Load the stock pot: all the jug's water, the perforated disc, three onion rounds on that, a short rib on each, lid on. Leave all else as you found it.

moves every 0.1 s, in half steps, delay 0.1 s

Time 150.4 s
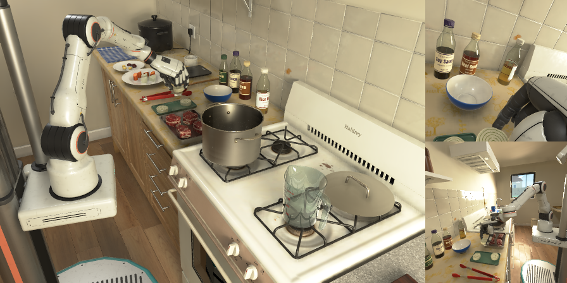C531 R461667658519594528598484489030t521532677i521602678m509563592r486559582l469558574e396575544

R579466413496516477500
R576460413496514480500
R574452414496514483500
R570442415497514487500
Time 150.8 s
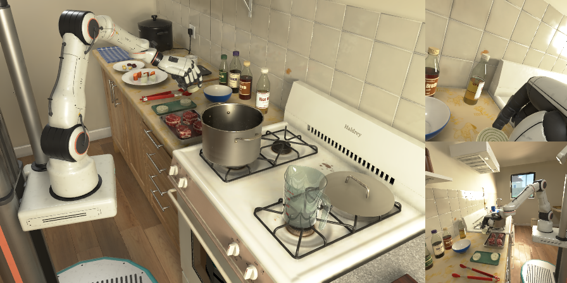C531 R477661642535591524593469480030t521532677i521602678m509564592r486560581l469558574e397570536

R566436416498514491500
R563434413500512497500
R562440409501512504500
R563452401502514509500
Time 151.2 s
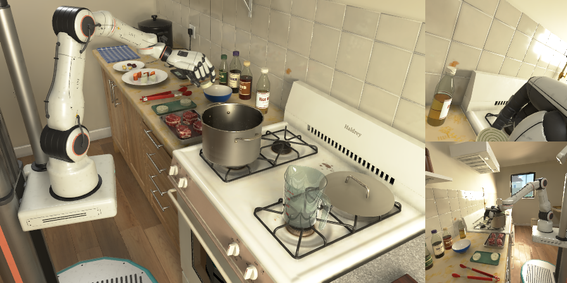C531 R494646621544588519588463471030t521532677i521602678m509564592r486560581l469558574e398566525

R561466395505514512500
R561476392507514512500
R560482388507516515500
R559492386507516518500
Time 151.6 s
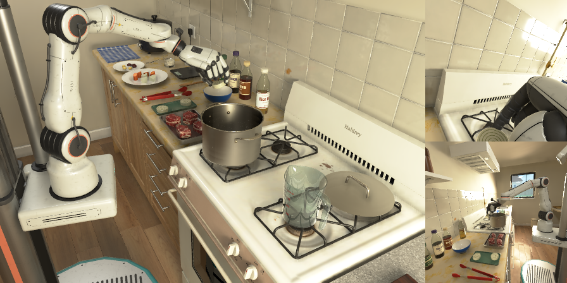C531 R507638599537591519588472462030t521532677i521602678m509564592r486560581l469558574e396562512

R559496386510514518500
R557498387510514518500
R554500393508514516500
R547500406507514515500
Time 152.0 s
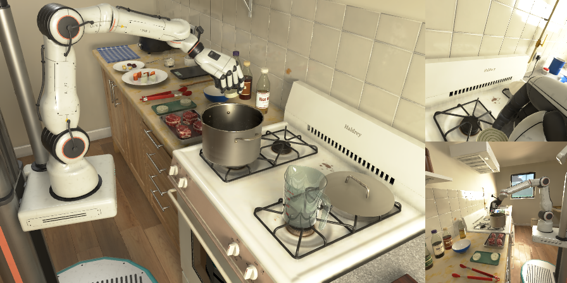C531 R520638574526594522586488451030t521532677i521602678m509564592r486560581l469558574e396561505

R537500425506512513500
R525500445503508510500
R516500463501504504500
R507498481500502500500
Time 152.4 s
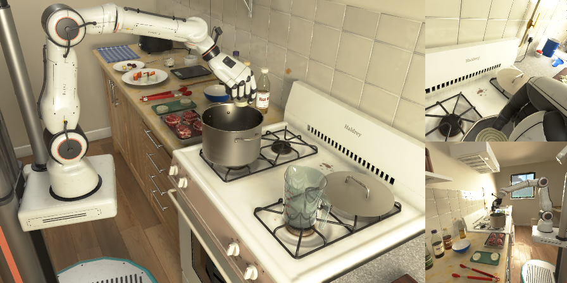C531 R528638557517595526583500444030t521532677i521602678m509564592r486560581l469558574e399561504

hold
hold
R497502500
R497518500
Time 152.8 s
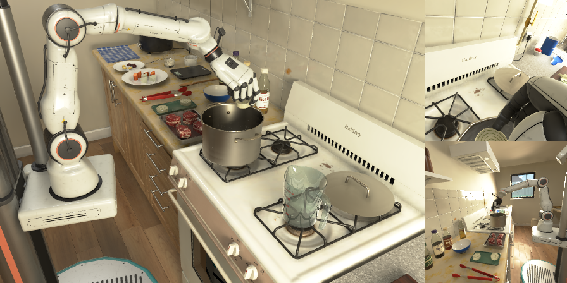C531 R529638555517595526582500443030t521532677i521602678m509564592r486560581l469558574e399561503

R497536500500502500500
R499556498
R497570497
R497578497
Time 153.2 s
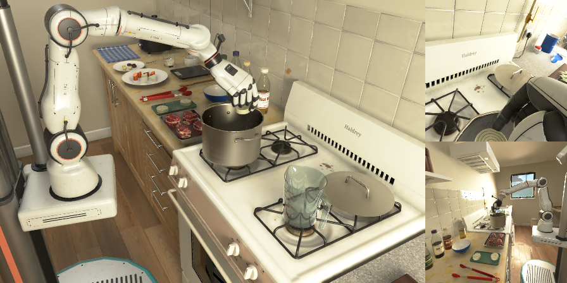C531 R529644555518595526582500443030t521532677i521602678m509564592r486560581l469558574e400562504

R496580498499500498500
R496582498
R496576498
R497564497
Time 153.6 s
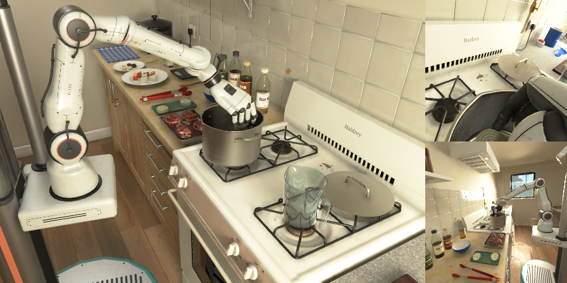C531 R529664555517595525582500443030t521532677i521602678m509564592r486560581l469558574e405563507

R497550497
R497538497500502500500
R497530497
R497526497
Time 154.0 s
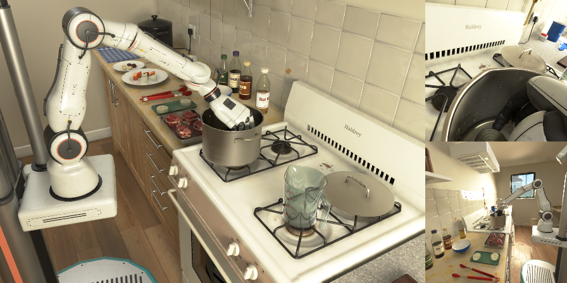C531 R529677555517595525582500442030t521532677i521602678m509564592r486560581l469558574e410565510

R497522497
R499512498
hold
hold
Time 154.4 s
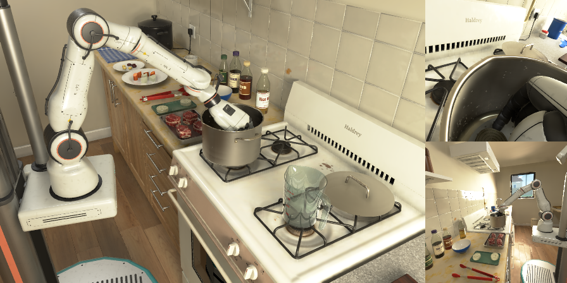C531 R529682555517595525582500442030t521532677i521602678m509564592r486560581l469558574e412566511

hold
Rt500504499i500496499m500499503r500499502l501499502
Rt500496500i500503500m500499508r500500505l501497504
Rt500492500i500507500m500500509r500496508l500498506
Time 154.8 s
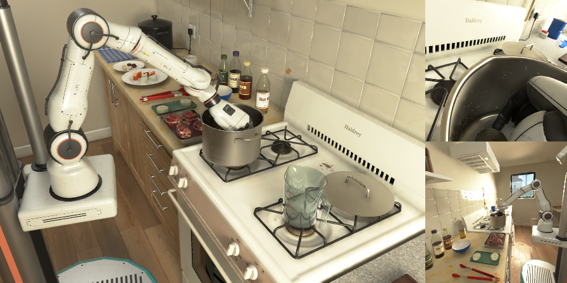C531 R528682555517595525582500442030t521532677i521602678m509563593r486560582l469558574e412566511

Rt500492500i500507500m500500509r500498509
Rm500499506l501500503
Rt500498500m500499504r500500503l501500502
Rr500500502l501500502
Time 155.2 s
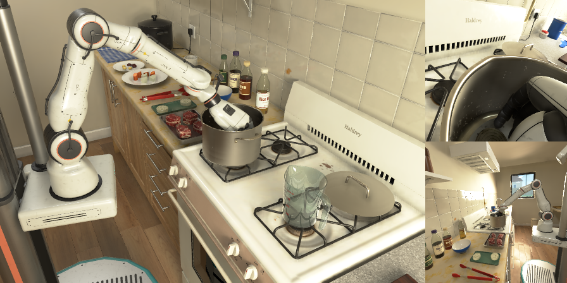C531 R529682555517595525582500442042t521523677i521610678m509562604r486557592l469556580e412566511

Ri500499500l500500503
hold
R499496498
R499478498
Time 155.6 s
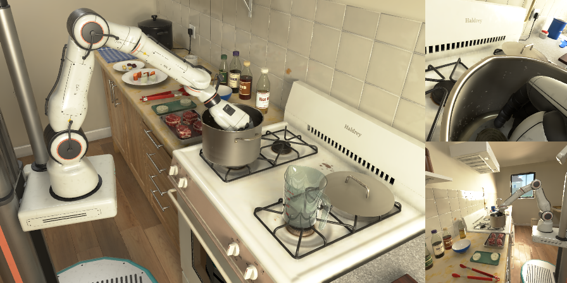C531 R529682555517595525582500442042t521523677i521610678m509562606r486557594l470556583e412566511

R499452498l501500501
R499426498
R497410497
R499394498
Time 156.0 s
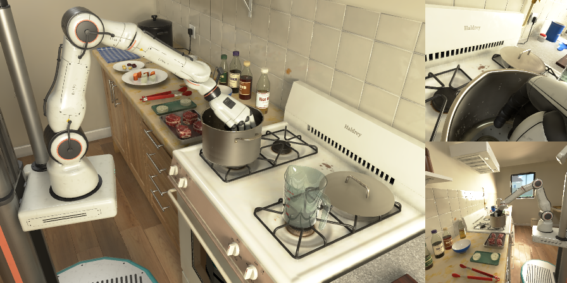C531 R529675555518595525582500442042t521523677i521610678m509562606r486557594l470556584e408564509

R497388500
R495386509499496498500
R490392522496490498500
R476422556491476495500
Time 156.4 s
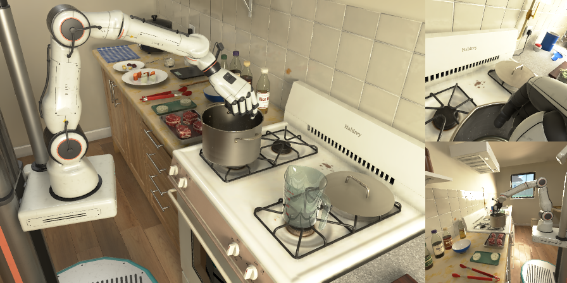C531 R528649556518595525582499443042t521523677i521610678m509562606r486557594l470556585e400562505

R465458589485462492500
R459482607481456490500
R457492611483454488500
R454496614483452488500
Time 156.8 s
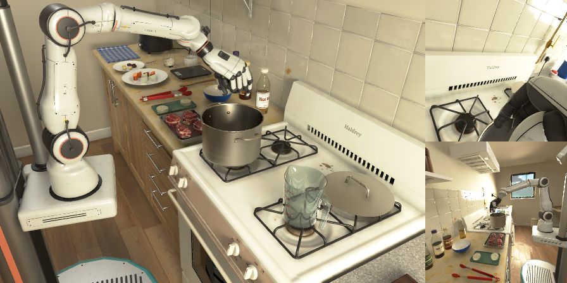C531 R522637573518597518593489465042t521523677i521610678m509562606r486557594l470556585e397561505

R453498612484452490500
R453506615485452489500
R450516615485452489500
R449530610485454489500
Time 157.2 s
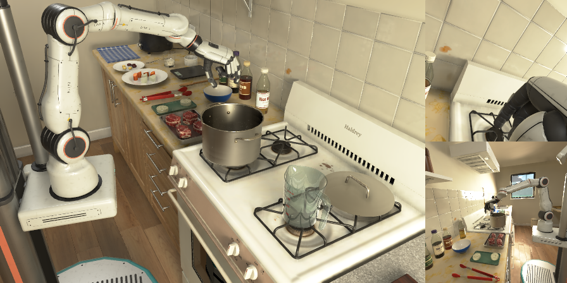C531 R512637598521597511598478501042t521523677i521610678m509562606r486557594l470556585e398562510

R449544605487456490500
R450562596489460493500
R450576586492464496500
R449582582492464496500
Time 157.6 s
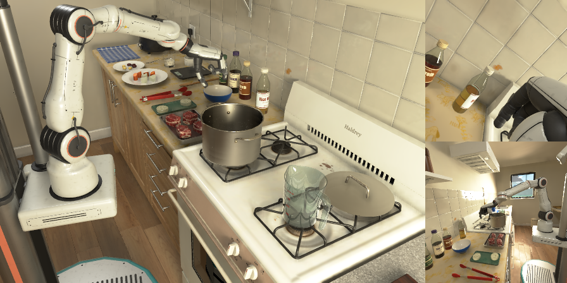C531 R502646621526596506590474535042t521523677i521610678m509562606r486557594l470556585e401564518

R445580580491464495500
R438574585488460495500
R435562588486458496500
R432548588483454496500
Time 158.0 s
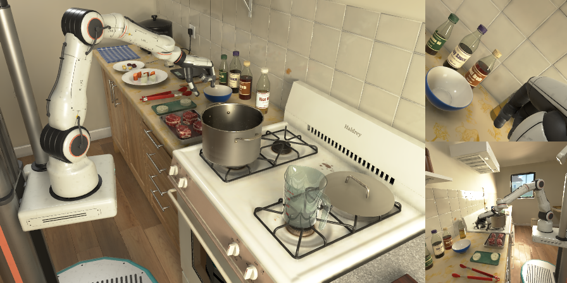C531 R490663640528596504575476561042t521523677i521610678m509562606r486557594l470556585e404569529

R431538586482452494500
R431532583482452494500
R436530577482454494500
R444534567483454496500
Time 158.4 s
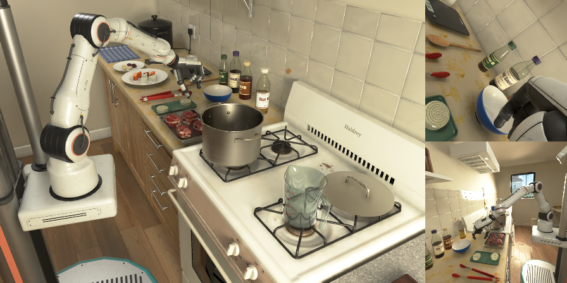C531 R475672659532595499549484586042t521523677i521610678m509562606r486557594l470556585e405575541

R455538553485458497500
R471540534487466497500
R483540520490472498500
R492536506494480499500
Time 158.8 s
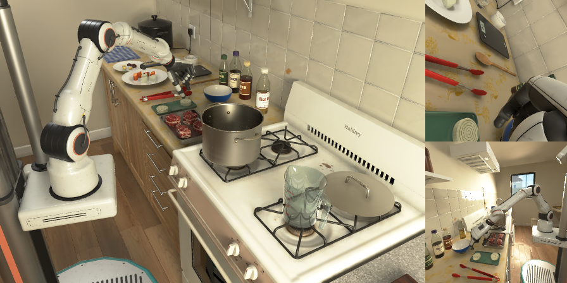C531 R466680671537593496520496598042t521523677i521610678m509562606r486557594l470556585e406582550

R499526498497486500500
R501514494498492501500
hold
hold
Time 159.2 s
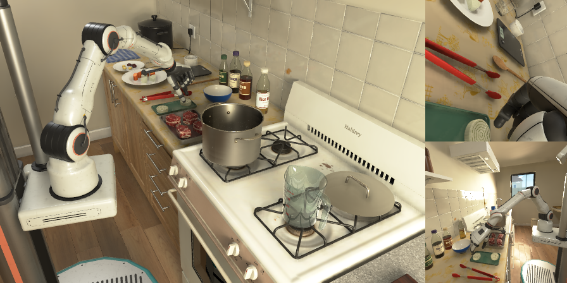C531 R465686672538592496509500600042t521523677i521610678m509562606r486557594l470556585e408584552

R499498498
R500500500
R502504512
R502508522
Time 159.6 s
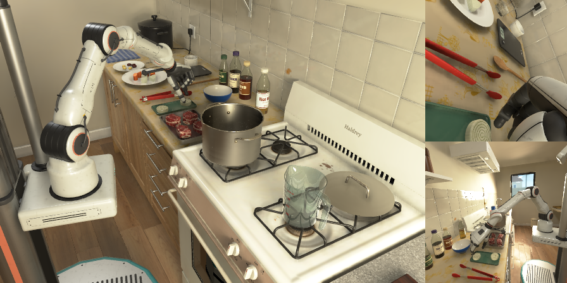C531 R465686673537593497509500600042t521523677i521610678m509562606r486557594l470556585e408584552

R502512524
R503516519
R501518507502502499500
R499516496
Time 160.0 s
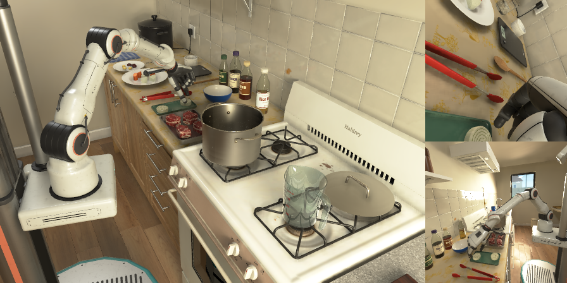C531 R466690678537593496509501600042t521523677i521610678m509562606r486557594l470556585e409589557

R498510488
R498508486
R498510488
R498512494
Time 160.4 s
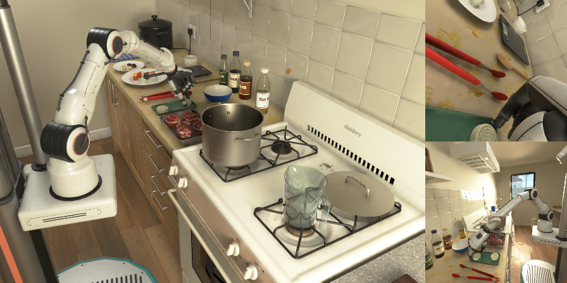C531 R466693676538593496510500600042t521523677i521610678m509562606r486557594l470556585e409589557

hold
R499500498
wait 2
Rt500507500i500495500
Rt500512500i500489500
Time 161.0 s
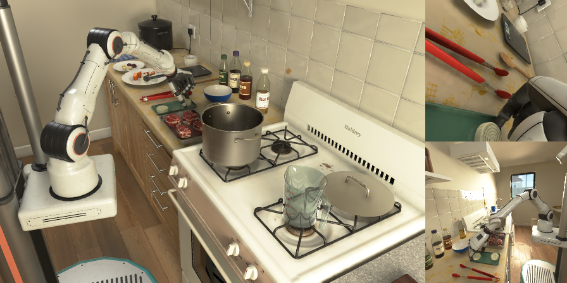C531 R466695676538593496510500600042t521523677i521610678m509562606r486557594l470556585e409589557

Rt500513500i500488500
Rt500505500i500493500
Rt501505499m500500499r500500499l500500499
Rt501509498i501491498m500499495r500500496l500500496
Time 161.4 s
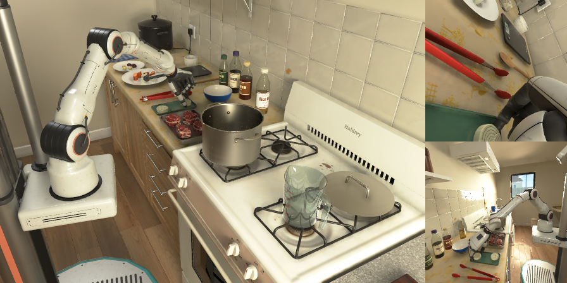C531 R466695676538593496510500600031t521530677i521604679m509562605r486557594l470556585e409589557

Rl501500496
Rm500500495r500500496l501501496
R500488497m500500495r500500496l501501496
R500466497r500500496
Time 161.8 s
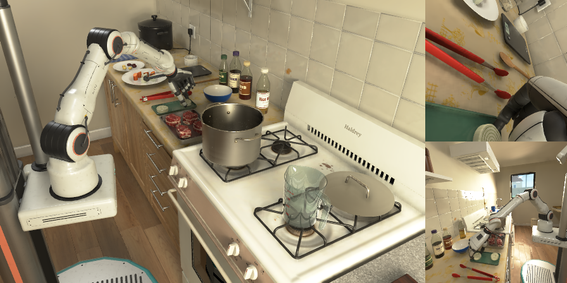C531 R466695676538593496510500600029t521532677i521602678m509561600r486557590l470556581e409589557

R499438498503502500500m500500496r500501496l500501497
R497416497503504500500t501507499m500501496r500501496l500501497
R507406484506510498500l500501497
R524404460513522497500m500501497r499501497l500501498
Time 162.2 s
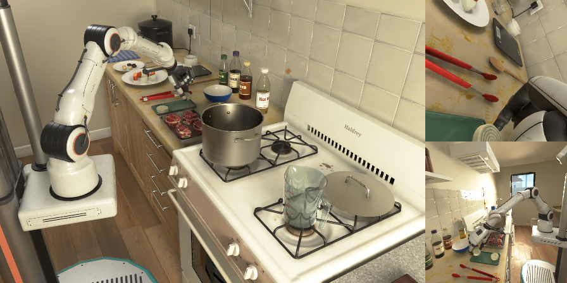C531 R466686676537593497511499599028t521532677i521602678m509561595r486557585l470557577e408585554

R542418431517528496500i501493499m500501498r499502498
R556444411516528494500m500501499
R563462401513528494500r500502499
R563466395513528494500
